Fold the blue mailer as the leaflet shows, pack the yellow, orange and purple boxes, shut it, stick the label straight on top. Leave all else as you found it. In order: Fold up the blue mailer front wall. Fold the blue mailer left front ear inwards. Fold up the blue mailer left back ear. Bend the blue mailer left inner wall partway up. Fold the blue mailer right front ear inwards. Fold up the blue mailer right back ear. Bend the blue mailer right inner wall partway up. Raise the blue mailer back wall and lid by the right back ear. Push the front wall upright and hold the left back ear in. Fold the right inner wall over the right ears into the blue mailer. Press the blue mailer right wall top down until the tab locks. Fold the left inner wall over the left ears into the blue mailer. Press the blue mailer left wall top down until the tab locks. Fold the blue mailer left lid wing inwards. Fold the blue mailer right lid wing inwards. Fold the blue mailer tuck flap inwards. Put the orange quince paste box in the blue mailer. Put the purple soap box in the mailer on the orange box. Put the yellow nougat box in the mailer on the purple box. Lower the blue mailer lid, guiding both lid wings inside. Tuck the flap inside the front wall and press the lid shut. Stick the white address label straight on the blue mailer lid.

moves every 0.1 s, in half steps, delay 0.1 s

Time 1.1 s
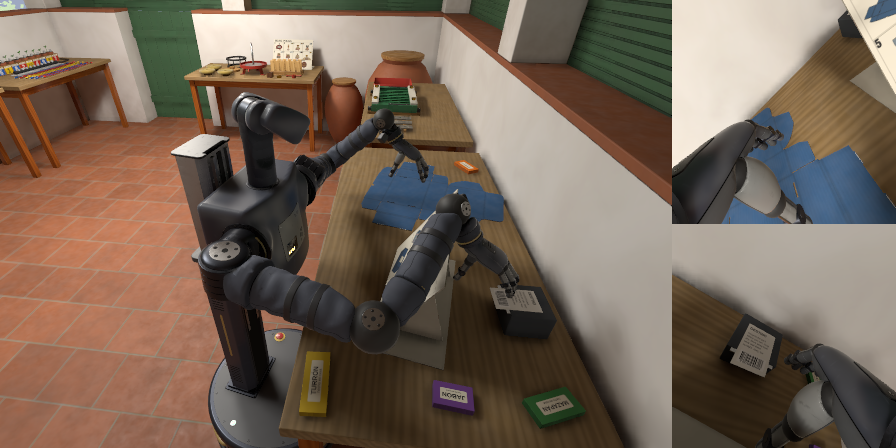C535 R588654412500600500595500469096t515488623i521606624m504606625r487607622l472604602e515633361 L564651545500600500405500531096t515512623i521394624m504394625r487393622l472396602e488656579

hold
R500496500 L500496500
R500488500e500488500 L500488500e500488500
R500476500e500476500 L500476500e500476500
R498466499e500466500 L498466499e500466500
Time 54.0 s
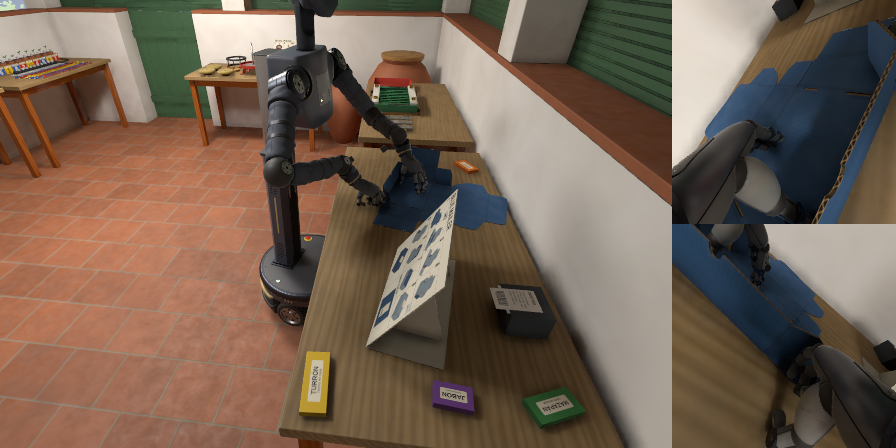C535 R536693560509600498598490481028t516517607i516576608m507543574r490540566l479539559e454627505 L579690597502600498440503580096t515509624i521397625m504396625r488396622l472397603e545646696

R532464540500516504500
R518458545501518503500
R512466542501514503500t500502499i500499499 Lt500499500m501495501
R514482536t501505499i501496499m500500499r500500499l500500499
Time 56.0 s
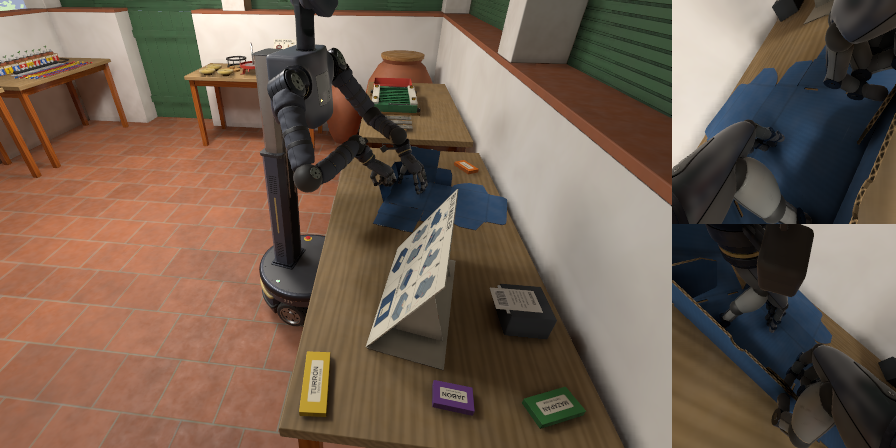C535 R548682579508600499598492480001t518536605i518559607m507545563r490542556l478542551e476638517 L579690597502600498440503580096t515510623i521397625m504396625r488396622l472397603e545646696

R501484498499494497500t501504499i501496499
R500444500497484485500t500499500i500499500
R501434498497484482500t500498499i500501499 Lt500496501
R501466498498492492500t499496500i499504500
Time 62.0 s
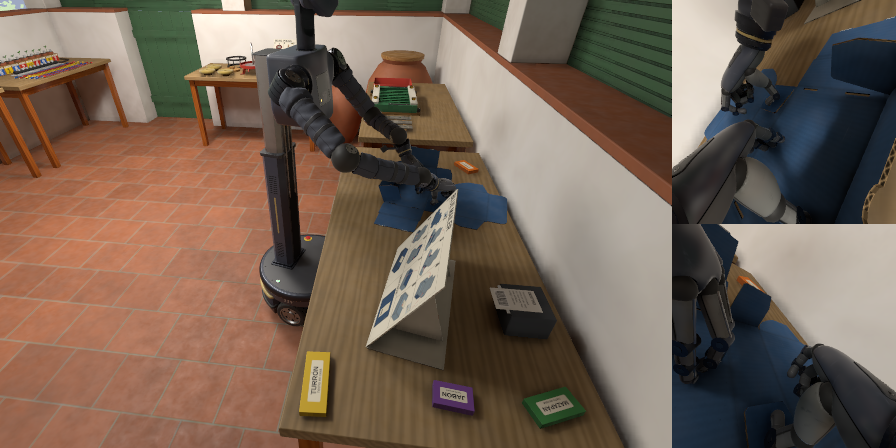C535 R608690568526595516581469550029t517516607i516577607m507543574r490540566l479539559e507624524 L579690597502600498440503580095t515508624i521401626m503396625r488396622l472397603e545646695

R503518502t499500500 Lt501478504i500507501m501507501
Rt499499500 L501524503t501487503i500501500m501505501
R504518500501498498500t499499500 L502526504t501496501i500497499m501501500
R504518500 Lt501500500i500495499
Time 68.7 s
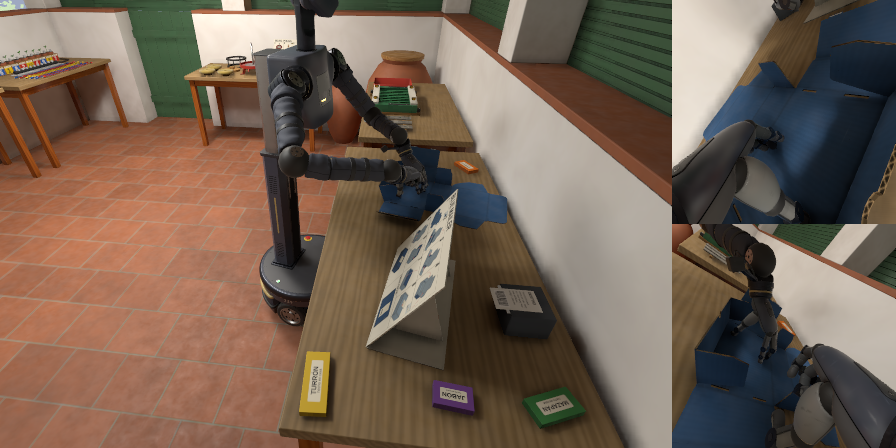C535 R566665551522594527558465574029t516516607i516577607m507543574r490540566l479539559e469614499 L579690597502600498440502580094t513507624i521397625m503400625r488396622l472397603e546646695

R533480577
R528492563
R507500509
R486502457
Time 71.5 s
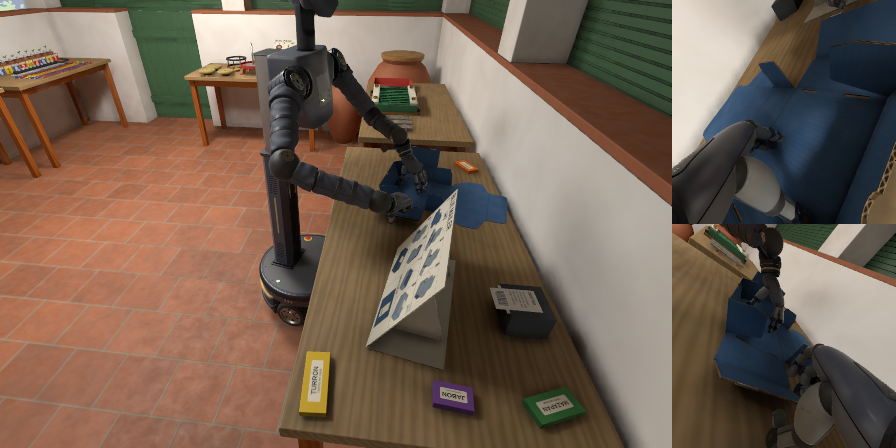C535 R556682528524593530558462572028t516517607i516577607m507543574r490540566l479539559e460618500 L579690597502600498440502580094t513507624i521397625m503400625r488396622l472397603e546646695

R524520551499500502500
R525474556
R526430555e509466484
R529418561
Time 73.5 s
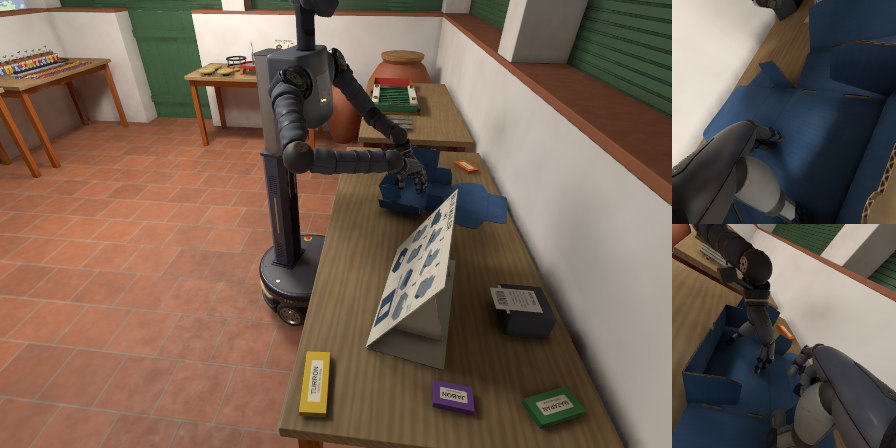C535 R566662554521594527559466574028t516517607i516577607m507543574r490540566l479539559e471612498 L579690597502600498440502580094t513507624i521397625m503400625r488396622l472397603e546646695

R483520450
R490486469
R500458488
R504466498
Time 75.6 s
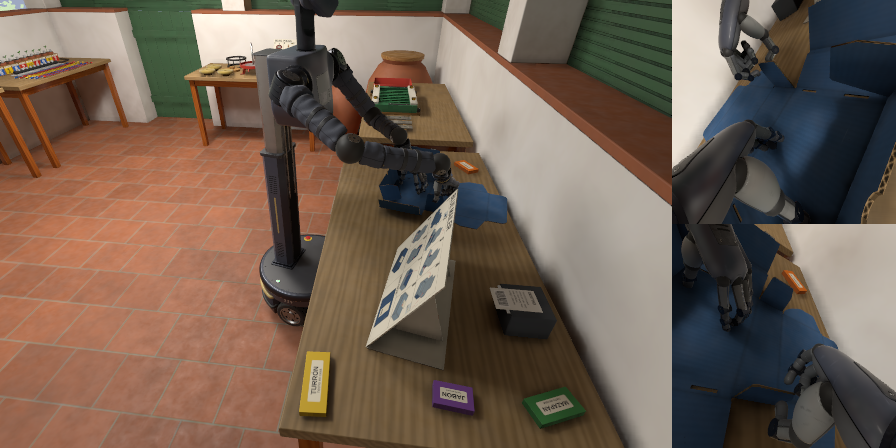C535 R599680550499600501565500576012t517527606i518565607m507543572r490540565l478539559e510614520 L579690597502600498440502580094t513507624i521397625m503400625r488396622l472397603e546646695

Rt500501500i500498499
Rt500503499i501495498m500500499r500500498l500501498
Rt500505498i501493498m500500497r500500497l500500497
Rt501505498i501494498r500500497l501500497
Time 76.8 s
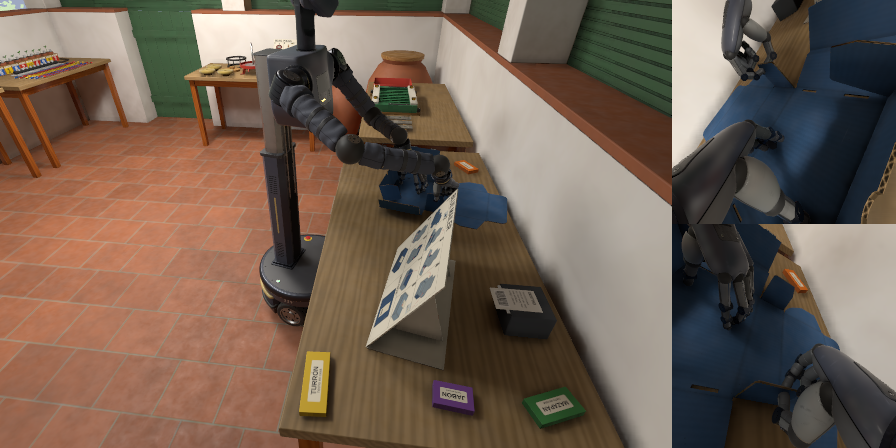C535 R599681551500600501565500576000t518537605i519554606m507544563r490541558l479541552e510615520 L579690597502600498440502580094t513507624i521397625m503400625r488396622l472397603e546646695

Ri501496499r499501499l500501499
Rt501505498
Rr500501499
Ri501495498r500502499
R500500500498500499500t501508496i501492496r500501500
R495496504498498496500t501510496i501491495
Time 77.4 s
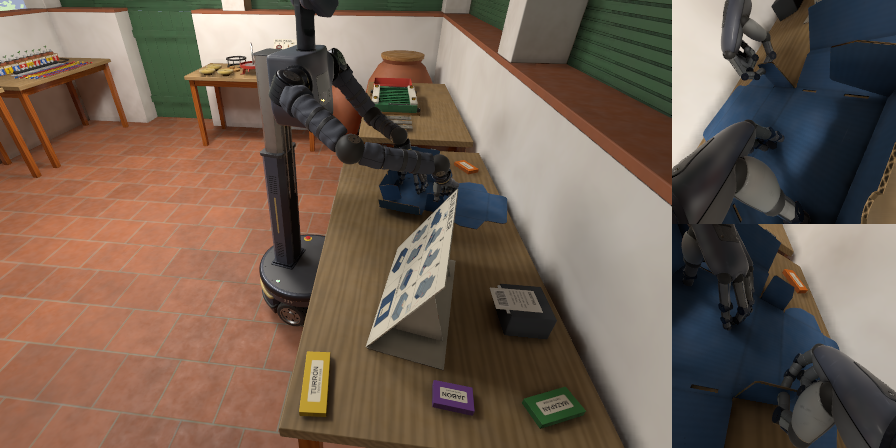C535 R599681551500600500565500576000t518538605i520554607m507545563r490543556l478542551e510614520 L579690597502600498440502580094t513507624i521397625m503400625r488396622l472397603e546646695

R488490509497496494500t501511495
R478486515496494491500i502490494e473488470
R469486517495494488500i502489493r500500499
R461488519494492487500t503511494
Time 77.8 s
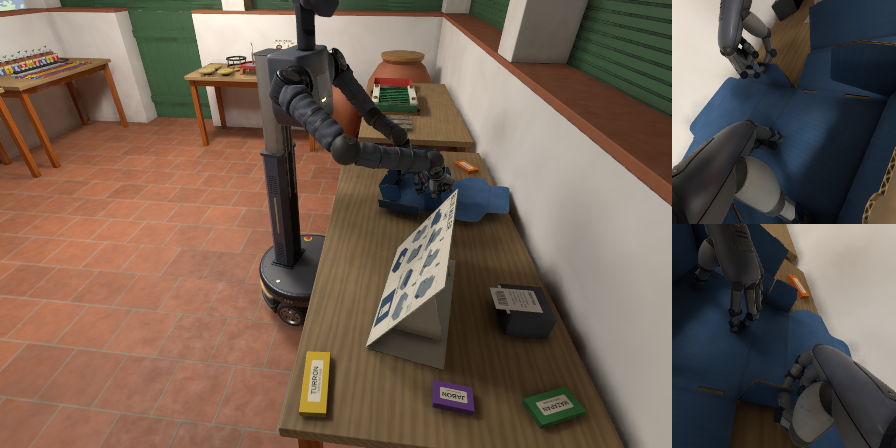C535 R595678553506600497562498579000t516539606i519554608m507545563r490543556l478542551e506613516 L579690597502600498441502580094t513508624i521397625m503401625r488396622l472397603e545646695

R455492522495492485500
R451498525493490484500
R447510527493490484500
R447520527492490486500
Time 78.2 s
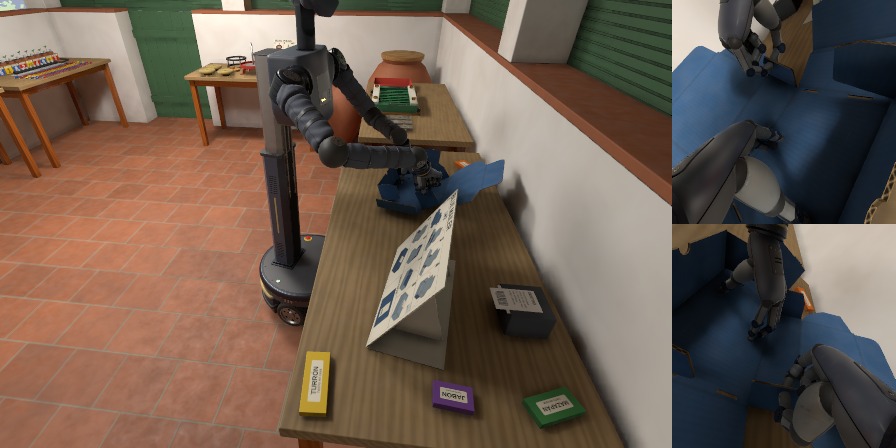C535 R586676557519598492556496583000t516539606i519553608m507545563r490543556l478542551e497612509 L579690596502600498441503581095t513509624i521397625m505402624r488396622l472397603e545646695

R452530523492490486500e466504483
R458536520493492489500
R476532518494498490500
R495526520499508490500
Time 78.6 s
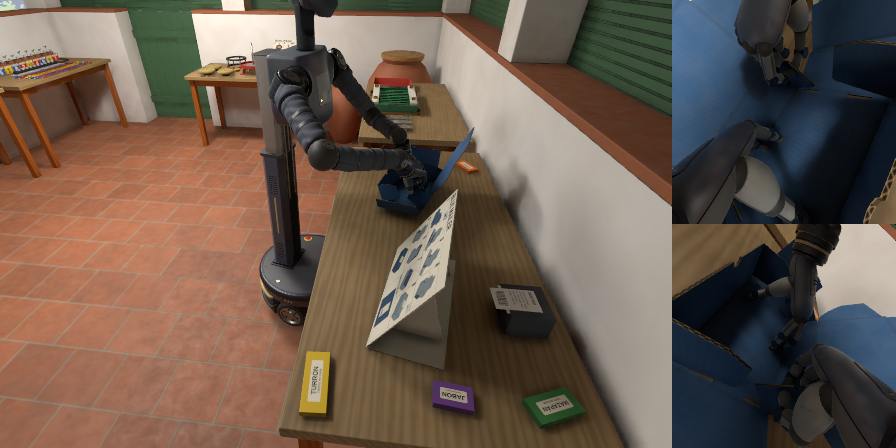C535 R577680562530595488551495586000t517539606i519553608m507545563r490543556l478542551e489613505 L579690597502600498441503581094t513508624i521397625m504401624r488396622l472397603e546646695

R507520523502516489500
R514518524503518488500
R511520520503514490500 L500508504t502501500m500495501
R506528510503508495500 L500482504t502502500i500499500m500494501r500499500
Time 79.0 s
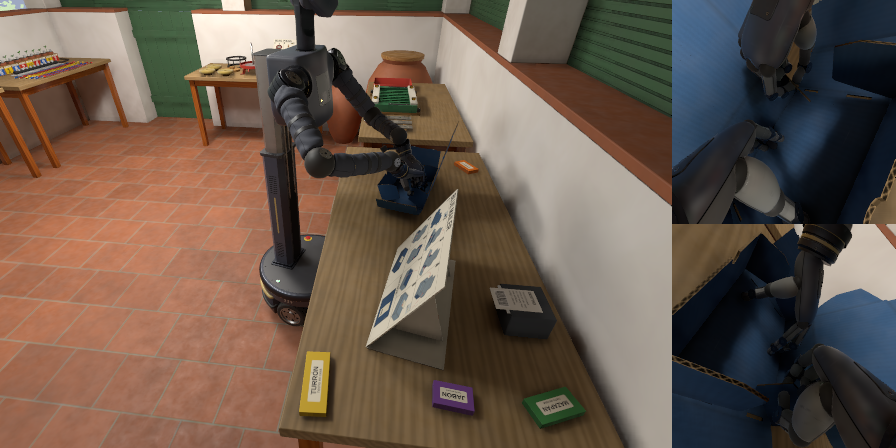C535 R578683566537592485559489580000t518538606i519554608m507545562r490543556l478542551e486620507 L579690597502600498441502581094t513508624i521397625m504400625r488396622l472397603e546646695

R503528502 L501450503t502503499i500498499m500495500r500498500l500499500
R500524496 L503420499t501503499
L499426506500492500500t500507497i500492496m500493497r500493497l500496497
L495448520497478498500t500509496m500493497e503494515
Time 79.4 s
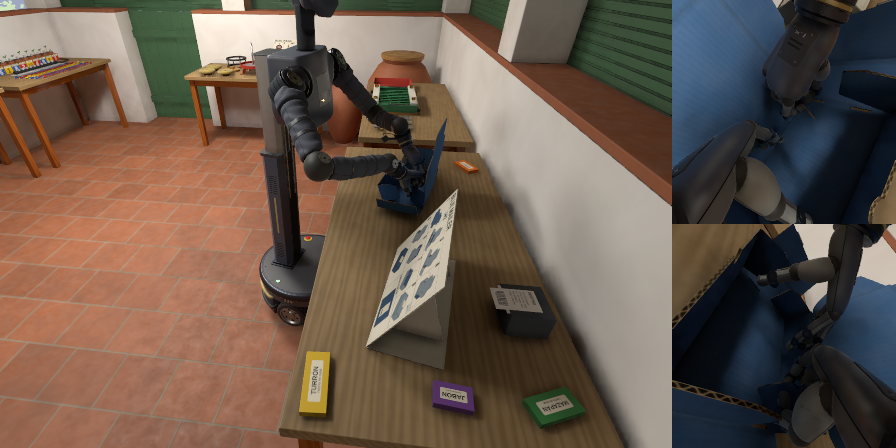C535 R579684568539591484561487578000t518538606i519554608m507546561r490543556l478542551e485624509 L578678598500600499440501580096t515511623i521398625m504394625r488394622l472397603e549643695

L492468533496470495500t500506497i500491496l500495497e488502525
L494476543496468495500
L495482548496466495500t502500500i501494497
L494486550496466495500l500497498
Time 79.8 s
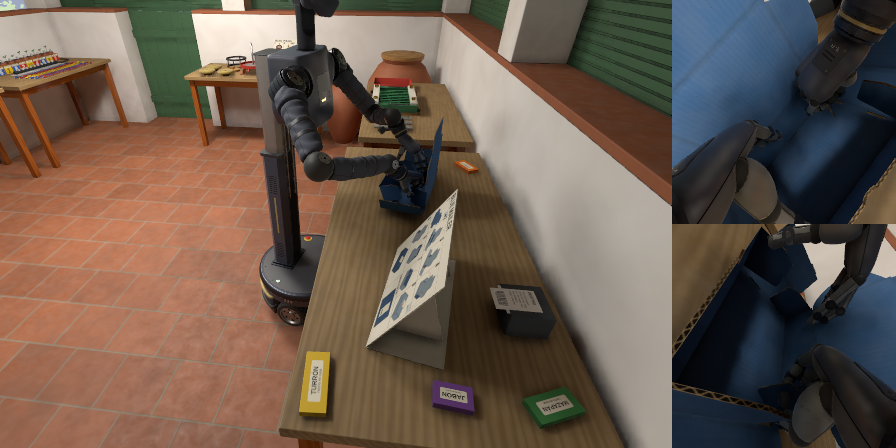C535 R579685567539591484561488578000t517538606i519554608m507546561r490543556l478542551e485624509 L577670606504600496423506564096t515518620i520393623m504388622r488388619l472393600e547644700

Rt502511495i503488491 L497490552499468495500t501500500
L499496553499468495500t498500500
L499502546499470495500
L499506537499474495500
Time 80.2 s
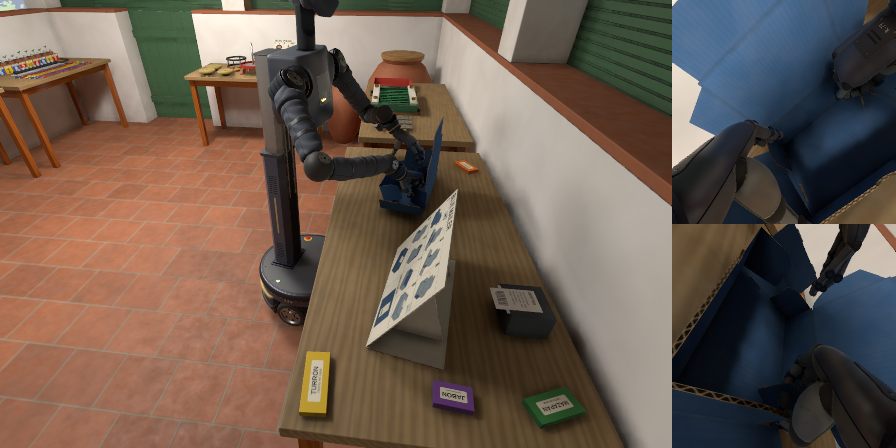C535 R579685567539591484561487578000t517538606i519553608m507546561r490543556l478542551e485624509 L576668617510599495410511543096t516518620i521392623m504388622r488388619l472390599e541646707

L500506523499484497500
L501504510500494500500
L503502502500498500500
hold
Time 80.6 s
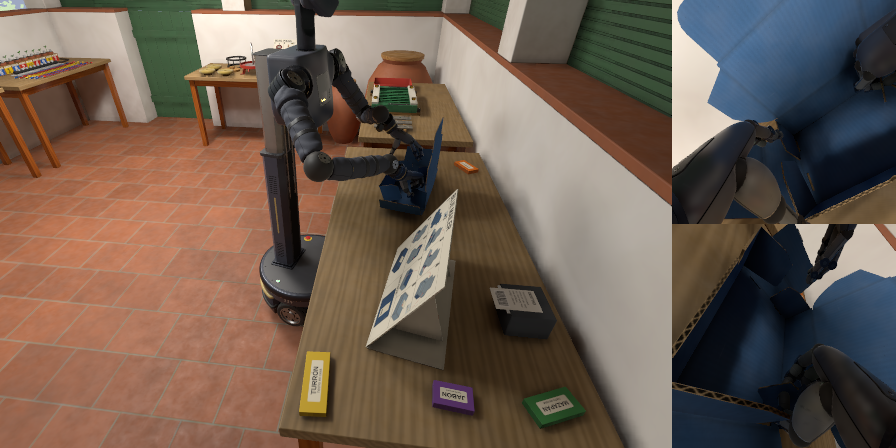C535 R579685567539591484561487578000t517538606i519553608m507546561r490543556l478542551e485624509 L576669622512599495406513533096t515518620i521392623m504388622r488388619l472390599e537647709

hold
L500520496
L504534493502500501500
L520528489
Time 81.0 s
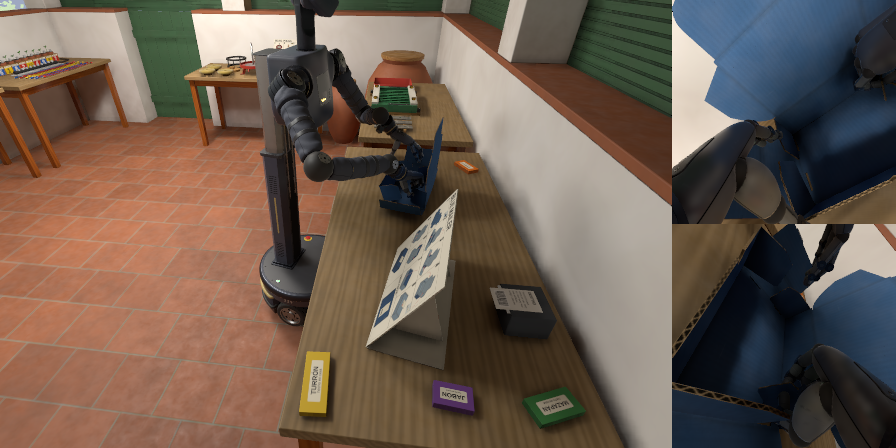C535 R579685567539591484561487578000t517538606i519553608m507546561r490543556l478542551e485624509 L576671621512599496406513533096t515518620i521392623m504388622r488388619l472390599e536647709

L538514483500498500500
L543508481e522494483
L539508486e520494486
L524514491
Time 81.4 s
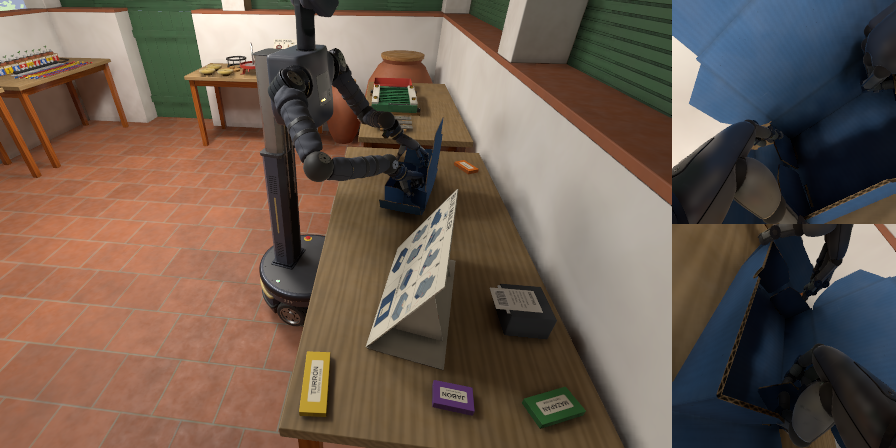C535 R579685567539591484561487578000t517538606i519553608m507546561r490543556l478542551e485624509 L583674618512599496406513532096t515518620i521392623m504388622r488388619l472390599e538647706

L507520495t500499500
L499518497
L501516498t501499500
Lt501499500
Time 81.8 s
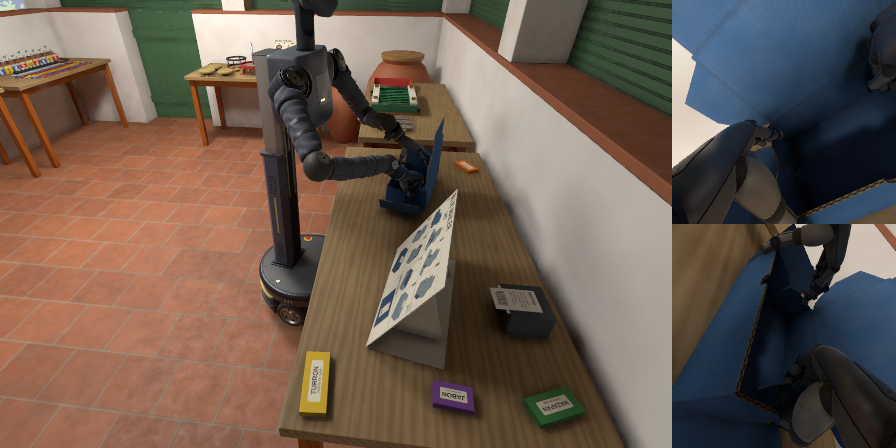C535 R579685567539591484561487578000t517538606i519553608m507546561r490543556l478542551e485624509 L585676617514599496406515531096t514518620i521392623m503386621r488388619l472390599e539648705

Lm501502502
R503512499t503512494i503486489
R506502497t503516492i504484487 Lt501499500m502502502
R507492492501498503500t503512494i503487490 Lt502499500
R500492488499490506500t501504498i501496497m500500501 Lm502504502
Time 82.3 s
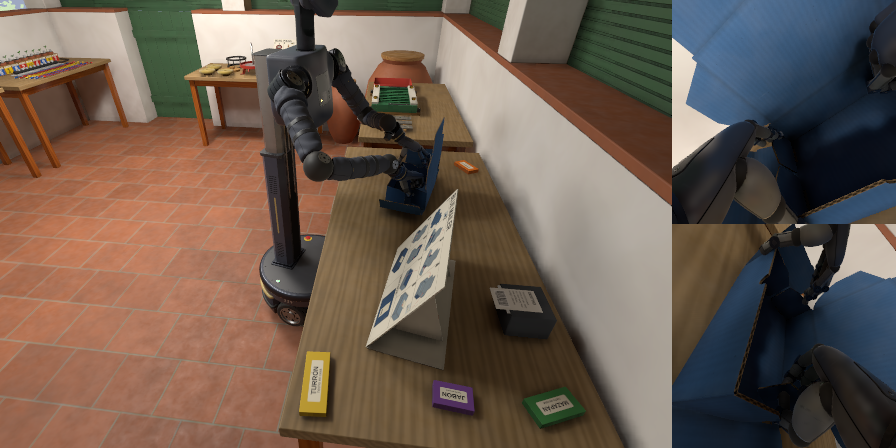C535 R579685567538591484561488578000t518538606i519553608m507545561r490543556l478542551e485624509 L585676617515599495406515531096t515518619i521392623m504386621r488388619l472390599e538648705

R492498486497482510500t500499499i500501500m500501500
R488500481496480511500t499498500i499503500 Lt501499501m501507503
R486500480495480509500t499496500i499504500m500500499 Lm500508504
R489490487497488505500t499495501i499505500 Lm500509504
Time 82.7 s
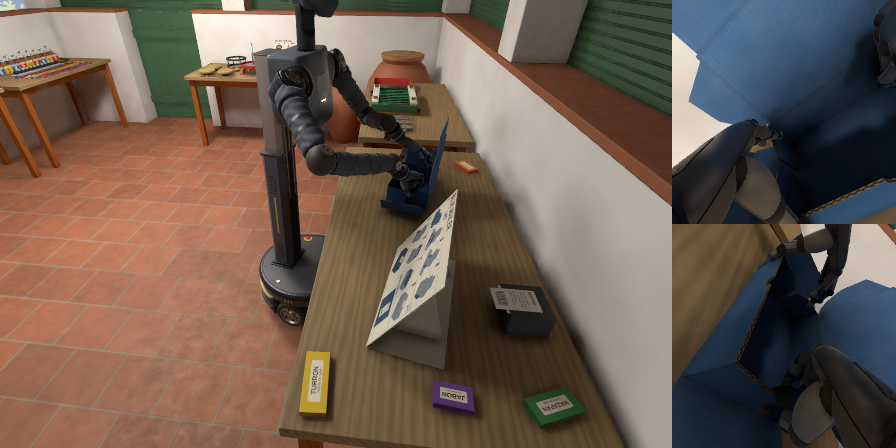C535 R577684564535593486553493585000t518537606i519554608m507546562r490543556l478542551e488616505 L585676617515599495406516532096t516518619i521392623m505384621r488388619l472390599e538648705

R491480492502498504500t500489501i499513500m500499505r500500503l500498504
R480468474514504504500t499483502i498519500m500498507r500499503l500499503 Lt500498501m500509503
R465458449523506504500t499488501i498516500m500499506r500498506l501498506
R458454436527508505500t499492500m499500506r500499503
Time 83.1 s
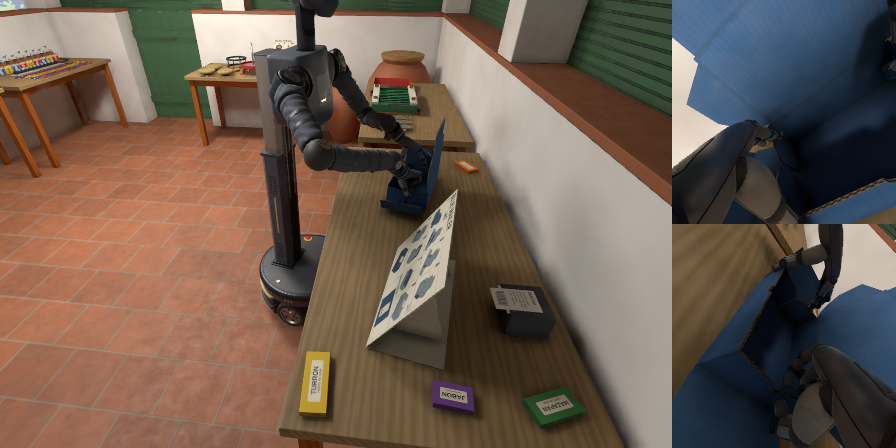C535 R573679560532594490550492587016t517525608i517568608m507544566r490542558l478540554e484611502 L585675617515599495406516532096t516519620i521392623m505387623r488388619l472390599e538648705

R457456435530508504500t499497498m499500506l500500503
R457456438530508504500r500500502l500500502 Lm500507502
R456456440530508504500t500500499 Lt500497501
R456458440529506506500m500500501r500500502
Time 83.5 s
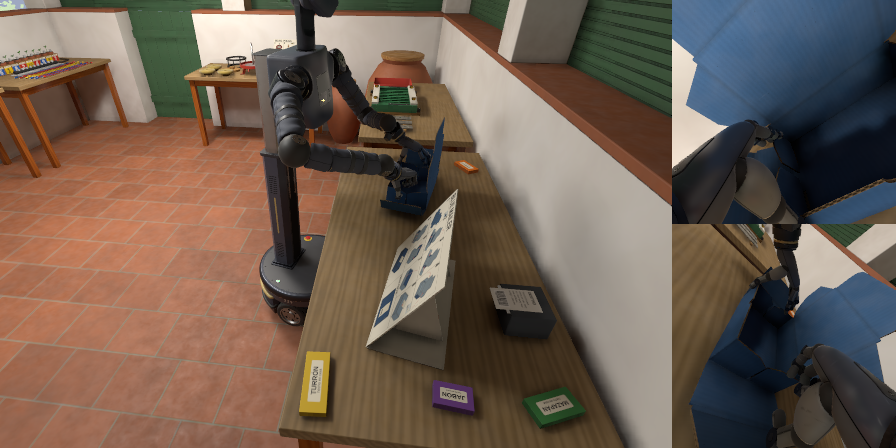C535 R563669547530595509555475580028t516517607i516577608m506544573r490541562l478539558e467605495 L585675617515599495406516532096t515519620i521392623m504387622r488388619l472390599e538648705

R459458439529506506500r500500502l501500501
R466464448526506503500r500500502 Lm500508502
R473472459521506503500
R487484479r500499501
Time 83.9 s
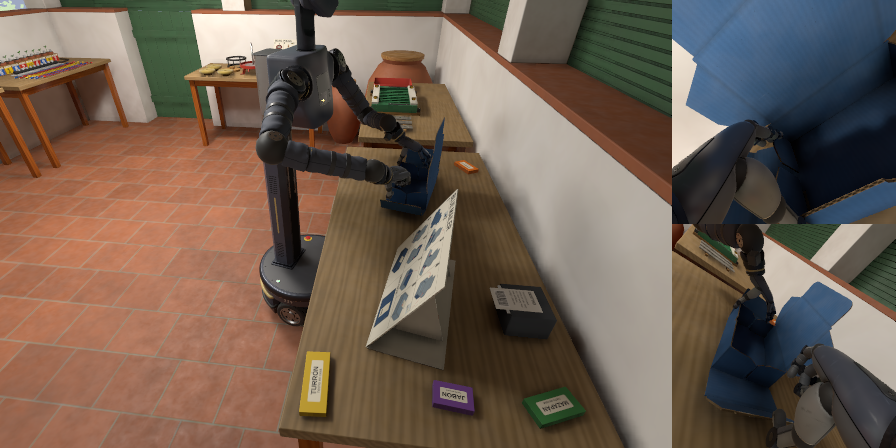C535 R553659535529592527560461570028t516517606i516577608m506544574r490541565l479539559e452601494 L585675617515599495406516532096t515518620i521392623m504387622r488388619l472390599e538648705

R500496493503500502500 Lm500508502
hold
hold
hold
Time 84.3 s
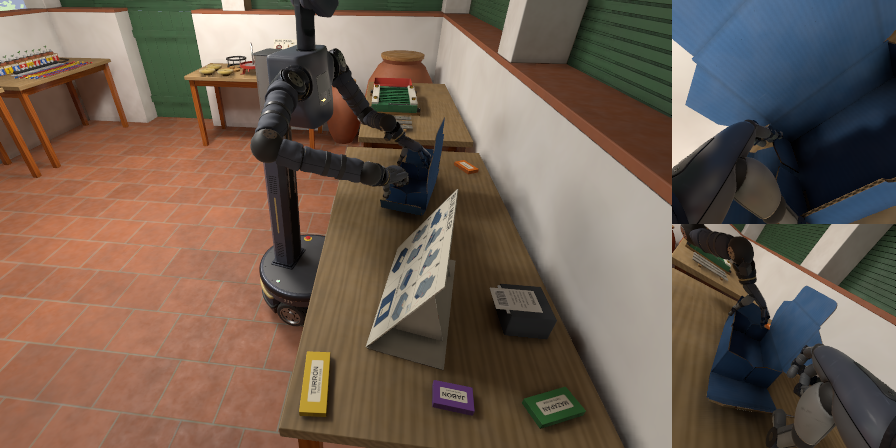C535 R551657532529591531561458567028t516517606i516577608m506544574r490540566l479539560e450600494 L585676617515599495406516532096t515518620i521392623m504387622r488388619l472390599e539648705

Rt501498503i500503505m500500504r500500501 Lm500509502
Rt504491513i500512514m499502521r499499514l500499504
Rt499481517i502522516m498523542r498511539l501500525
Rt496477511i504523508m498555543r496541552l497523545
Rt498482503i503512501m499551526r498566537l492559538
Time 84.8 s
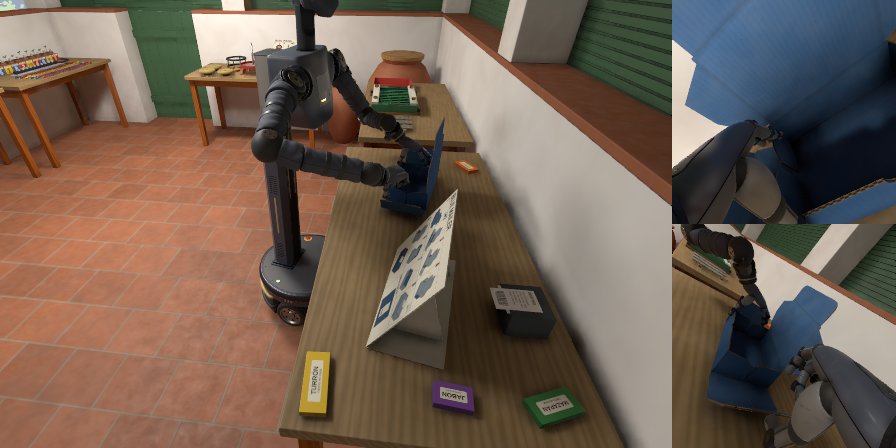C535 R551657532528591531561458567048t518507620i516592623m505548600r490539585l480537569e450600494 L585676617515599495406515532096t515518620i521391623m504387622r488388619l472390599e539648705

Rt501490500i503504500m500533507r500548514l492559516
Rt500495500i502502500m500516500r501524500l497534497
Rr500509498l500512495 Lm501510503
Rr500506499l500507496
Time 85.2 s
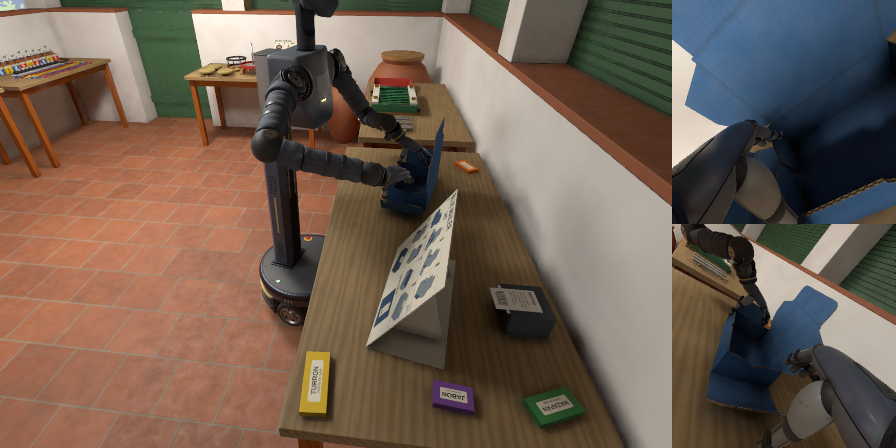C535 R551657532528591531561458567096t516488623i520605624m504602626r488601623l472597606e450600494 L585676617515599495406515532096t515518620i521391623m504387621r488388619l472390599e539648705

R501506498t500505501i500496501m500496500r500497499l500496502
R492522493498502496500t500513501i500488501m500488500r500488500l500490504 Lt500497500
R482538487496504491500t500515501i500487501m500488500r500488500l500495502
R481544477498504492500i500489500m500489500r500495500l500498501 Lm500510503
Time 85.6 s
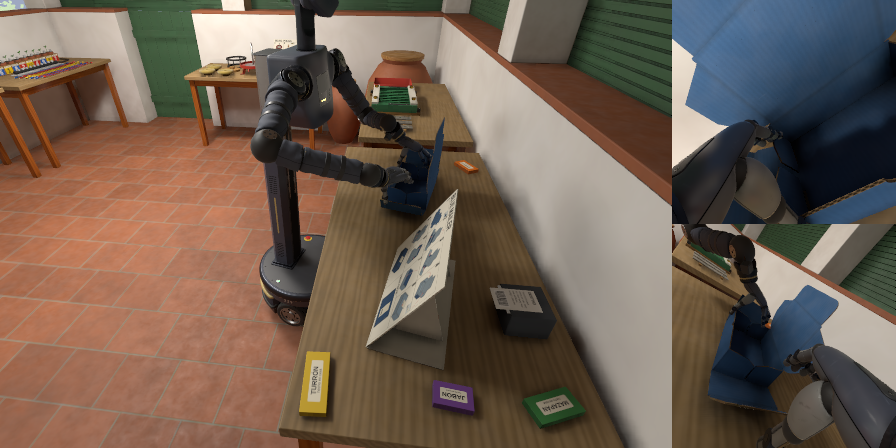C535 R550659531530590530561457567090t515494624i521599626m504600625r488599622l472595607e449601494 L585676617515599495406516532096t515518620i521391623m504387622r488388619l472390599e539648705

R488544470498502496500t500507501i500497501m500498500r500495500l500499501e495504501
R492542465t500502500i500498500m500498500r500497500 Lt500498501
R495542465498500499500t500508500i500497500m500498500r500496500
R499546469499500502500t501518499i500491500m500494500e507532509 Lm500511504
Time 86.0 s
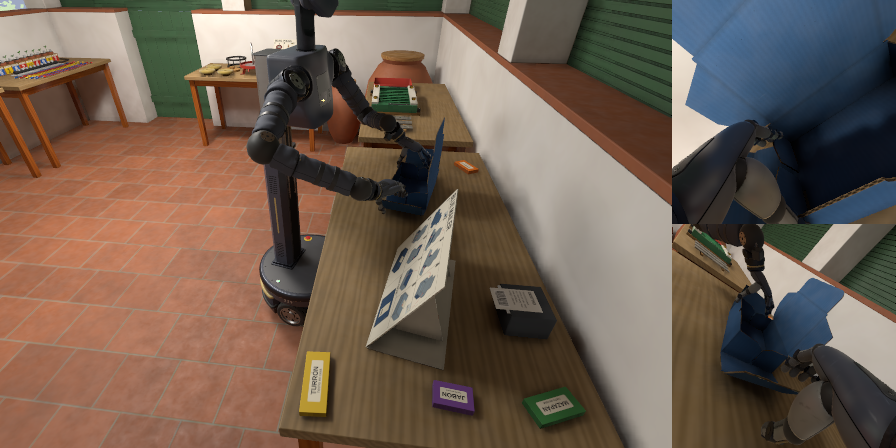C535 R546668525534590528560456567070t515506625i521590626m504592625r488591622l472592608e447602495 L585676617515599495406516532096t515518619i521391623m504387622r488388619l472390599e538648705

R503548474500500504500t500498500i500500499m500498500e512542512
R511550490501498505500e521542512 Lt499498501
R518548506502496508500i500504500e528538512 Lm501511503
R519536516502498508500
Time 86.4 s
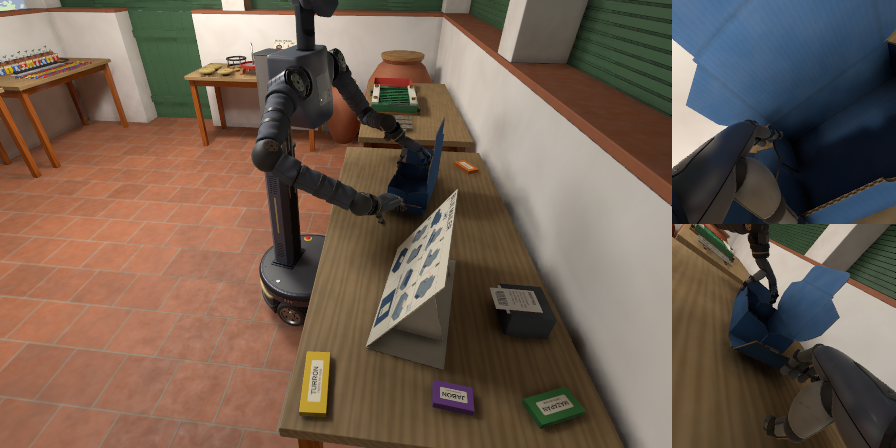C535 R546678520532590529560457567063t515509625i521587625m504588625r488589622l472591608e450610497 L585675617515599495407516532096t515518620i521391623m504387623r488388619l472390599e538648705

R518522524501498505500 Lm501511502
R519502534504498500500
R520486544506500497500
R520478549509500493500
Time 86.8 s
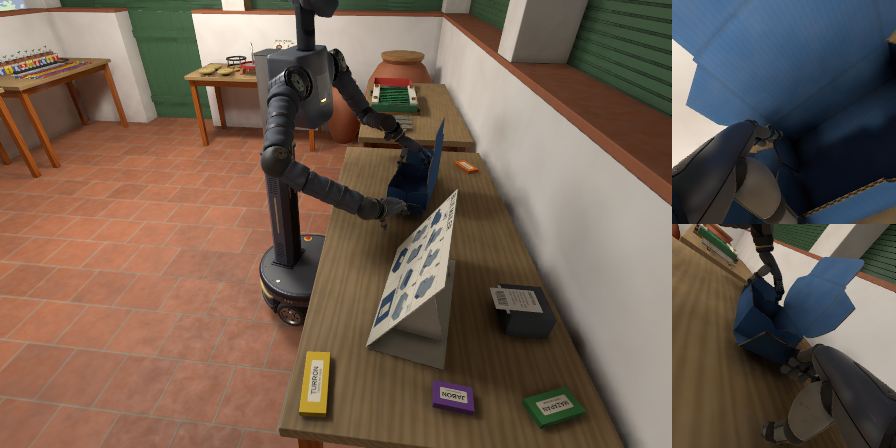C535 R550683526528590532561457567068t515506625i521589626m504588625r488589622l472591608e455616498 L585675617515599495406516532096t515518620i521391623m504388622r488388619l472390599e538648705

R520478549510500492500
R523484548514500487500e497534517
R523490548519500483500e493556531 Lm500511502
R522492550520500482500e492564537
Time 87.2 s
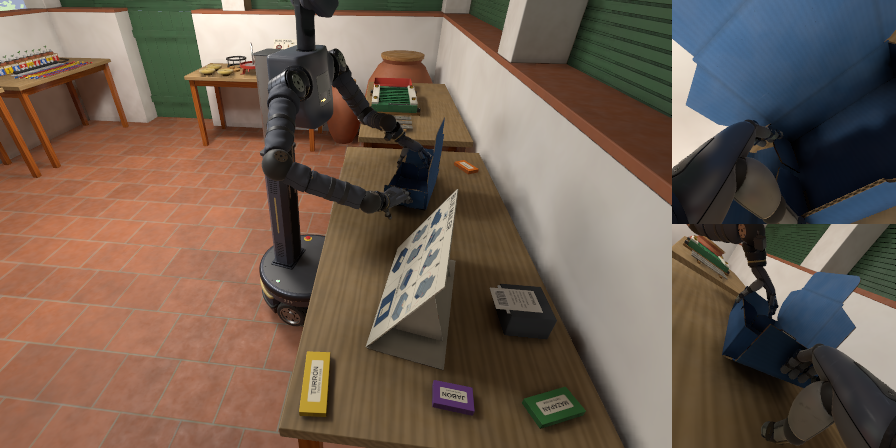C535 R555678536535585539557448563067t515506625i520588626m504588625r488589622l472591608e455620500 L585675617515599495406516532096t515518620i521391623m504388622r488388619l472390599e539648705

R523488553519500483500e495562541
R526488559515500486500e502558540
R528490563513500489500i501503499
R524490554505496496500
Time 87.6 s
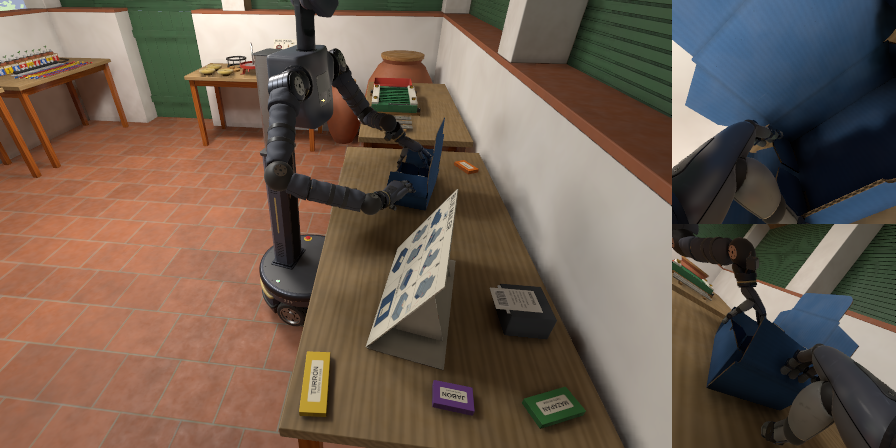C535 R560675548545574550550432555067t515506625i520587626m504588625r488589622l472591608e454633509 L585676617515599495406516532096t515518620i521391623m504388622r488388619l472390599e539648705

R521488543497494501500 Lm501512503
R523490539490492508500i501502500
R522496538482490515500t500502500i501498501m500497500r500497500l500497501 Lt501497500
R519504523483484513500t500506500i500494501m500498500
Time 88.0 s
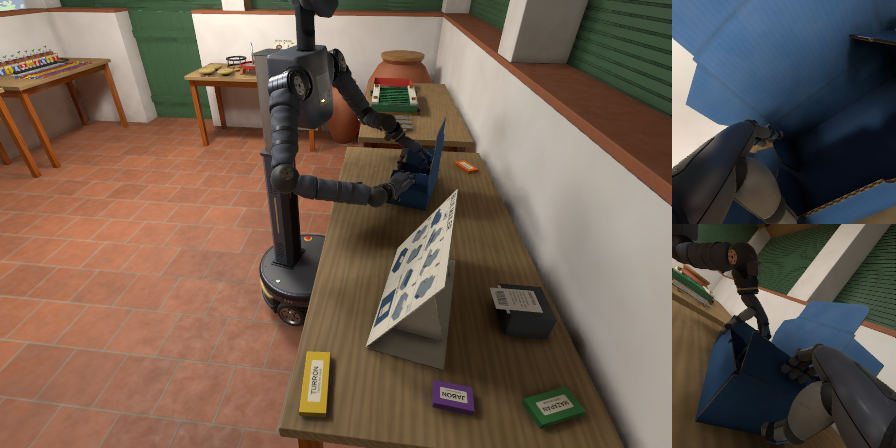C535 R564672559543574552547433557068t515505625i521589625m504588625r488589622l472591608e459635510 L585676617515599495406516532096t514518620i521391623m504388622r488388619l472390599e539648705

R516510512488480509500t501517499i499488500m500496500
R517512507489478507500t501527496i499484498m500493499 Lt500498501
R517514507489478507500t501521496m500492499r500497500l500497500
R514514508489482507500t499488500i500503500m500500501l500499500e547486502
